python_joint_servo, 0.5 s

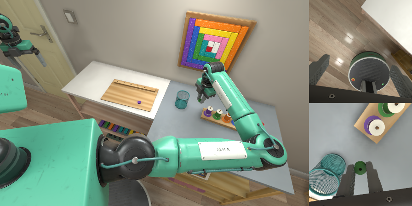R joints 123 101 -116 105 -94 97 -99, 397 -634 141, 1 1 -100, -97 -24 -1, 21. L joints 110 40 -97 87 -75 97 -133, 637 237 296, 0 0 -100, 0 -100 0, 110. Torso joints 636. Base. Camera -77 -271 753, 62 -13 -77, -17 -98 2
right.servo_j([2.144, 1.768, -2.030, 1.833, -1.642, 1.688, -1.731])
right.gripper.move(0.021)
left.servo_j([1.927, 0.703, -1.690, 1.521, -1.306, 1.695, -2.322])
left.gripper.move(0.110)
torso.move(0.636)
base.move(0.000, 0.000, 0.000)

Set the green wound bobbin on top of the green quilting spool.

right.servo_j([2.149, 1.875, -1.943, 1.638, -1.723, 1.755, -2.035])
right.gripper.move(0.017)
left.servo_j([1.926, 0.703, -1.690, 1.520, -1.307, 1.695, -2.324])
